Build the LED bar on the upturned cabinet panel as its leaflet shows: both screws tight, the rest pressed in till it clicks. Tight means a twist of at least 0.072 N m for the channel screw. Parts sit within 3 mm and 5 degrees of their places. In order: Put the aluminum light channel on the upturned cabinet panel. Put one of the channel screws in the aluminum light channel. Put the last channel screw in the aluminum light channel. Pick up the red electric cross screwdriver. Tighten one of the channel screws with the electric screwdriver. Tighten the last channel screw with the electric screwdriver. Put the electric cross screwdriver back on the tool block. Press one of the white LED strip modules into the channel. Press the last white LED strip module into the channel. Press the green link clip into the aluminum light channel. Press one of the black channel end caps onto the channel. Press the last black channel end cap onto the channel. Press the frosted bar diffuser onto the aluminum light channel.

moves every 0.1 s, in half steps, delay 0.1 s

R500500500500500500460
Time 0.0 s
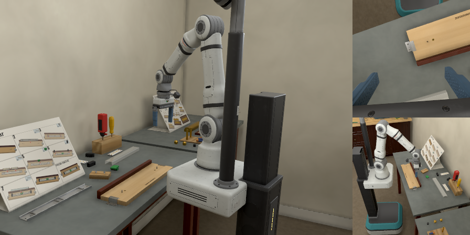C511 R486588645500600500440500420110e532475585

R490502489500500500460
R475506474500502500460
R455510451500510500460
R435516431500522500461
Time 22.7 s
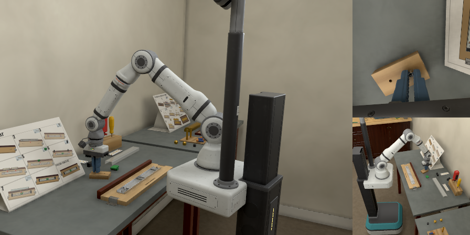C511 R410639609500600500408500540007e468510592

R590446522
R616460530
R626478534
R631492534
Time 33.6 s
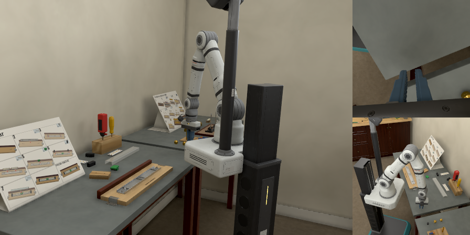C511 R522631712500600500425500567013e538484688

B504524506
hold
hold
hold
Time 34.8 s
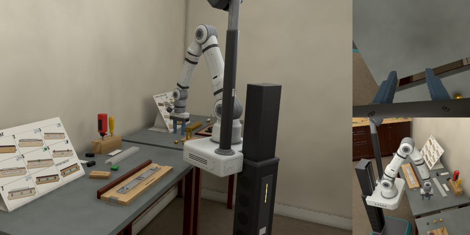C511 R504616707500600500421500561051e536476674

R391448474498494501500
R388452478498494501500
R387456480498494501500
R386460483500494500500
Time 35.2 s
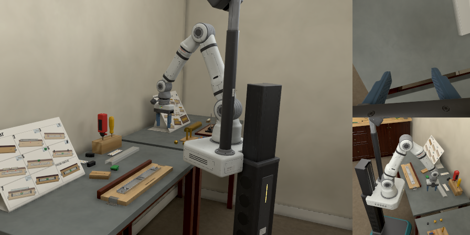C511 R481604702500600500419500558066e532476667

R385460485500494500500
R383462486500494500500
R384464488499494503500
R382466489499494503500
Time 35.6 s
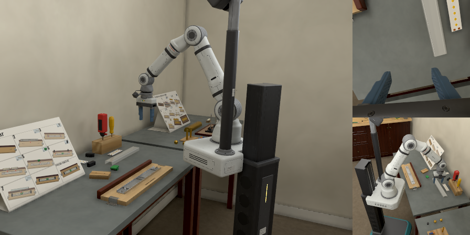C511 R457596698501600500416501554066e522480665

R381468492501494502500
R379470493500494500500
R380472494500494500500
R381472496501494502500
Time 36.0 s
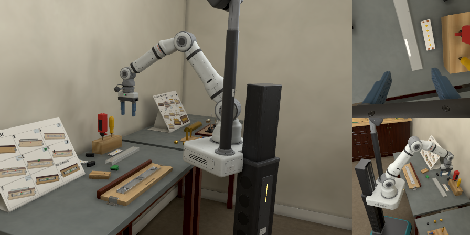C511 R431589697501600500414501551066e508488666

R382474498499494503500
R388480502
R399486506
R425494504
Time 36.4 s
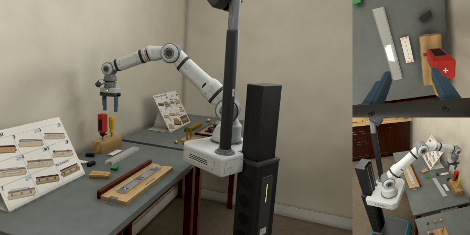C511 R407583696501600500412501547066e492504668

R454500502501500502500
R478500501
hold
hold
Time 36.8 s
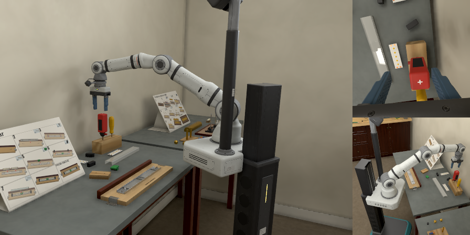C511 R395583697500600500412501547066e483516669

hold
hold
R502510519
R502522537500498500500
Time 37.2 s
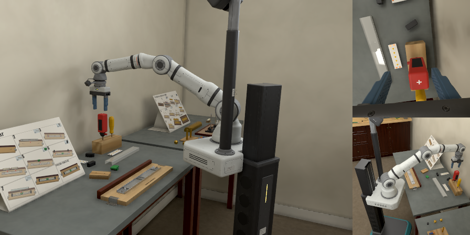C511 R395583697500600500412500547066e483516669

R502534546
R501538539500498500500
R502542523
R502546508
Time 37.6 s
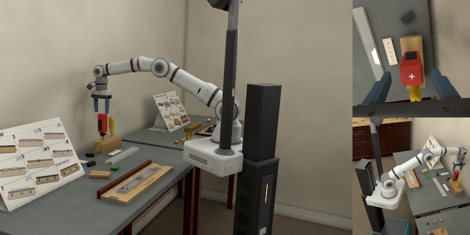C511 R395589705500600500411500546066e482521673

R500548500
R499546498
R502546499
R502546499
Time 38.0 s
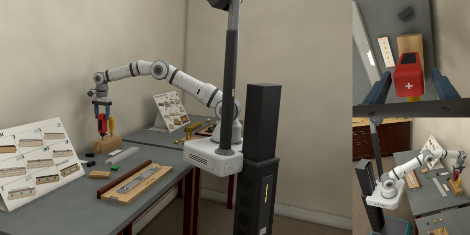C511 R396599706500600500411500546066e481524674

R500542500
R500534500
R500520500
hold
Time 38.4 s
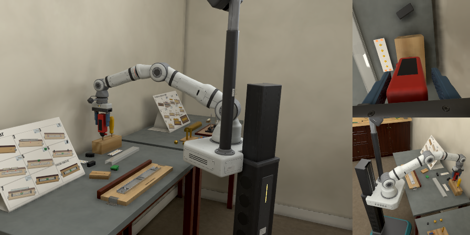C511 R396608706500600500411500546066e480526675

hold
R500498500500498500460
R500498500500498500460
R500500500500500500460
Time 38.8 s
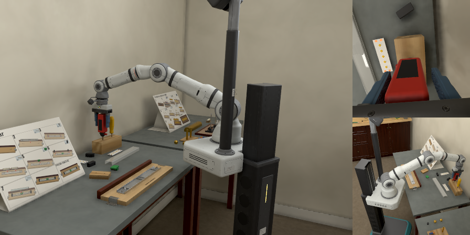C511 R396609706500600500411500545066e480527675

hold
R502498499500500500460
R502498499500500500460
R500498500500500500490
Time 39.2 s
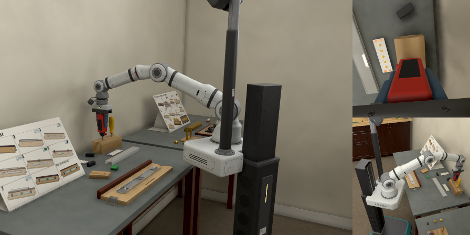C511 R396609706500600500411500545042e480527675

R500498500500500500490
R500498500500500500490
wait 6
R501496497
hold
hold
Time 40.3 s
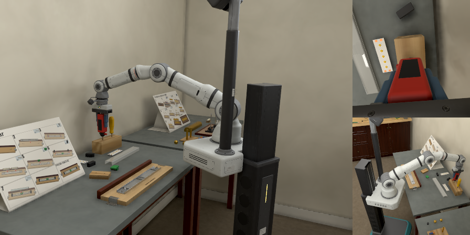C511 R396609706500600500411500545042e480527675

hold
R500474500
R500452500
R502432499
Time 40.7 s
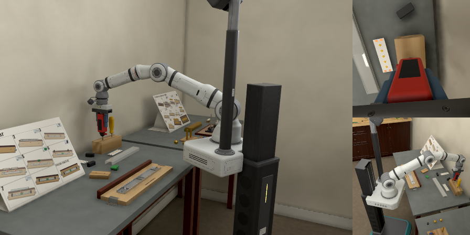C511 R396608706500600500411500545042e480526675

R502422499
R502418499
R509424491
R535440466
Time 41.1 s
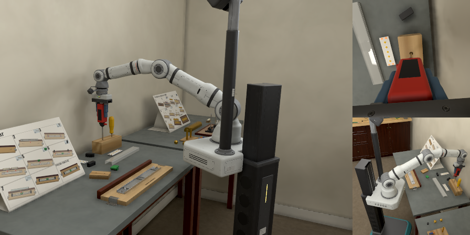C511 R396592706500600500411500545042e482521674

R566456438
R588472419
R593484415
R592494413
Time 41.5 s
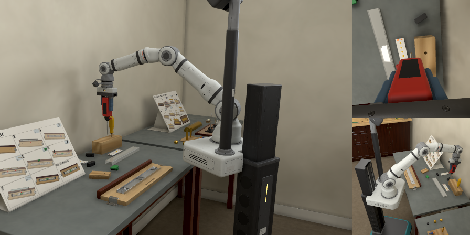C511 R407583695500600500411500545042e493502667

R593498415
R594500414
R593502415
R591506415
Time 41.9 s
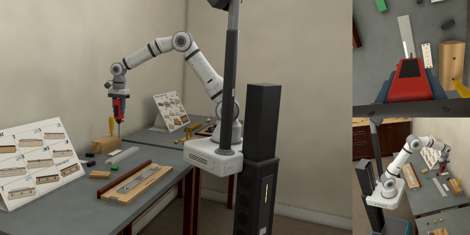C511 R427583676500600500411500545042e509486656

R592508413
R592510413
R591512415
R591516415
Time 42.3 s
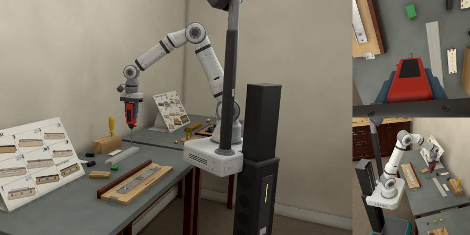C511 R446585658500600500411500545042e524476648

R591518415
R589524416
R586530420
R575536429
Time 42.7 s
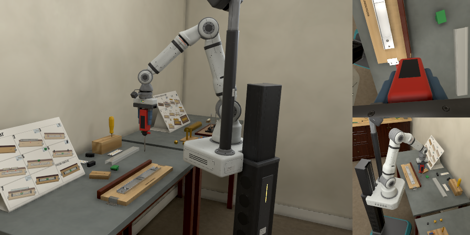C511 R465590639500600500411500545042e537471642

R560538443
R535534466
R515526484
R505514496
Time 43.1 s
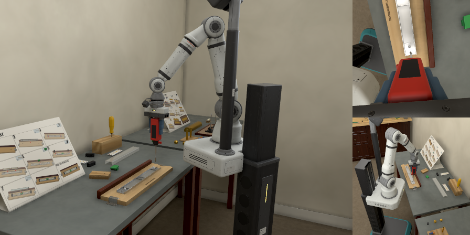C511 R478598627500600500411500545042e540470638

R499504498502500499500
hold
hold
hold
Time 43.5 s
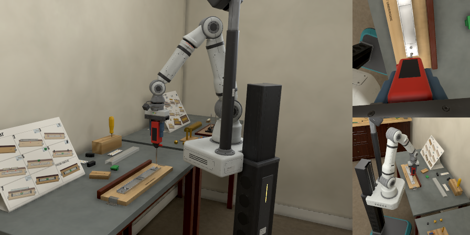C511 R479600627500600501411500546042e538471638

hold
R501498502
hold
hold
R500498500
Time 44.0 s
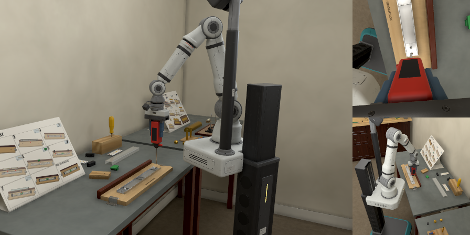C511 R479600627500600501411500545042e538471638

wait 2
R495506489
R492514482
R492518484
R497516493498500501500
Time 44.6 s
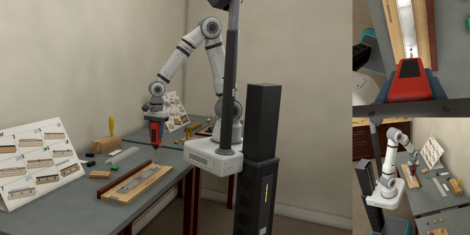C511 R478602625500600501411500545042e536472637

R500514500
R501514502
R500514500
R500516500
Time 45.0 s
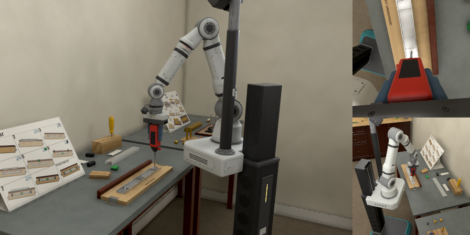C511 R477604624500600500411500545042e533473636

hold
hold
hold
R500516500
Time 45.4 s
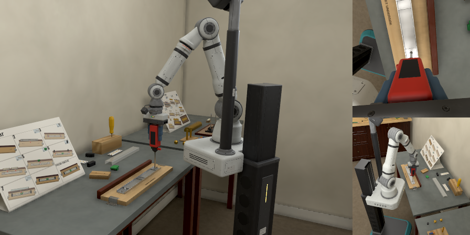C511 R477604624500600500411500545042e533473636

R500518500
hold
hold
R500518500
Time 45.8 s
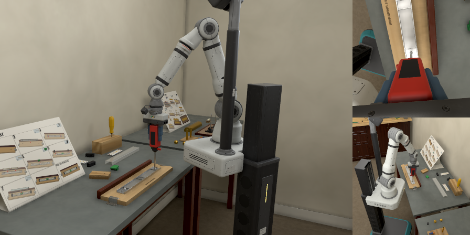C511 R477604624500600500411500545042e533473636

hold
R500518500
hold
R500518500
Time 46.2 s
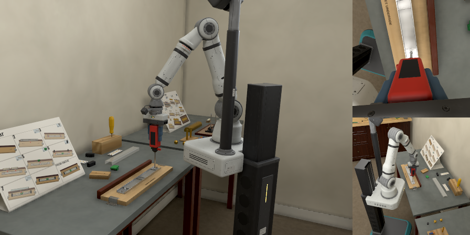C511 R477604624500600500411500545042e533473636

hold
hold
hold
hold
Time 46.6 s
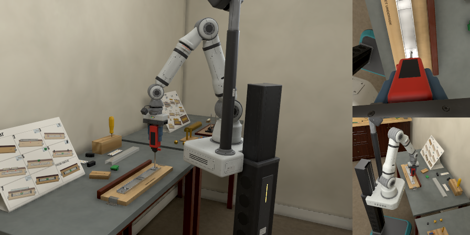C511 R477605624500600500411500545042e533473636

hold
hold
hold
hold
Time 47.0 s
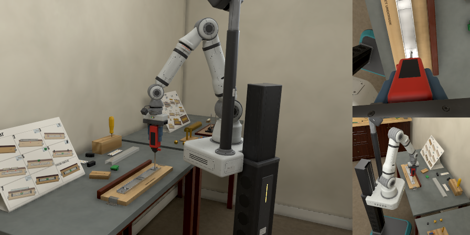C511 R477605624500600500411500545042e532473636

hold
hold
hold
hold
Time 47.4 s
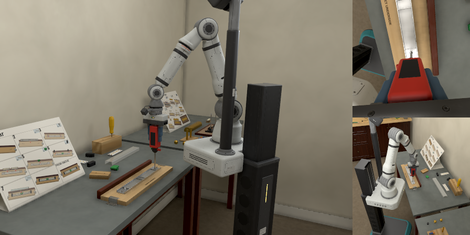C511 R477605624500600500411500545042e532473636

hold
hold
hold
hold
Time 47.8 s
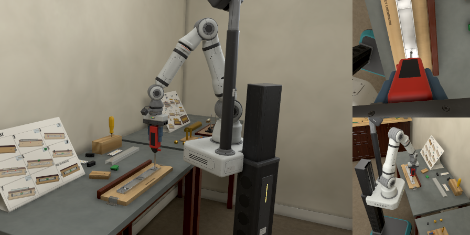C511 R477605624500600500411500545042e532473636

hold
hold
hold
hold
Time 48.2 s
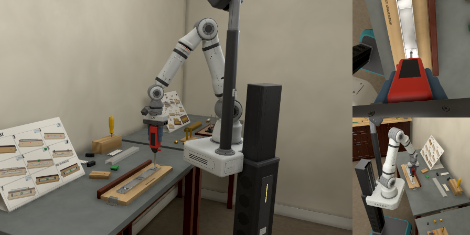C511 R477605624500600500410501544042e532473636

hold
hold
hold
R500504500501502502500
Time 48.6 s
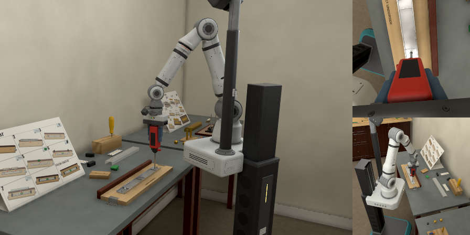C511 R477605624500600500410500543042e532473636

R500498500501500502500
R500490500
R500478500500500500500
R498460496
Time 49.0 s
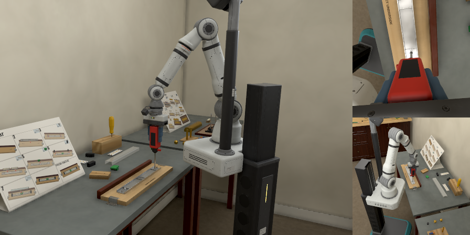C511 R477605624500600500410500543042e533473636

R496446486
R482450453
R464456419
R453472396500502500500
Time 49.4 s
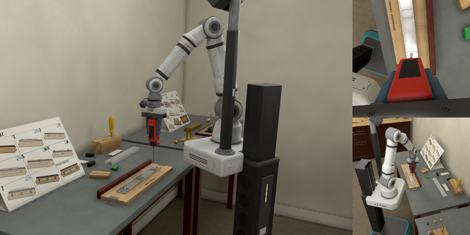C511 R474595617500600500410500543042e538471636

R452484388
R451494386
R450500384498502501500
R450508384
